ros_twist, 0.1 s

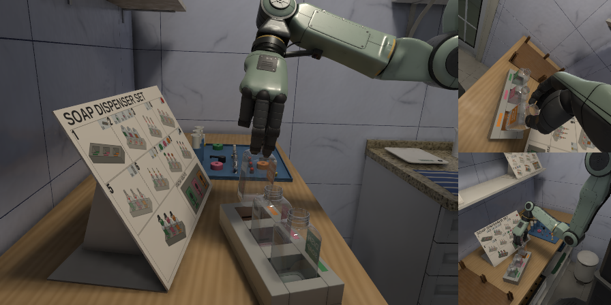R 459 201 190, 12 -2 -99, -26 97 -5, 24, tips 20 35 148, 30 78 150, 8 78 150, -14 51 67. Base. Camera 295 766 341, 36 -89 -28, -92 -39 4

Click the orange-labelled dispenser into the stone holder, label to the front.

twist: {linear: {x: -0.002, y: 0.003, z: -0.010}, angular: {x: 0.00, y: 0.00, z: 0.00}}
gripper: {position: 0.009}
thumb: {thumb_x: -0.007, thumb_y: -0.019, thumb_z: 0.008}
index: {index_x: 0.000, index_y: 0.000, index_z: 0.000}
middle: {middle_x: 0.000, middle_y: 0.000, middle_z: 0.000}
ring: {ring_x: 0.000, ring_y: 0.000, ring_z: 0.000}
cmd_vel: {linear: {x: 0.000, y: 0.000}, angular: {z: 0.00}}
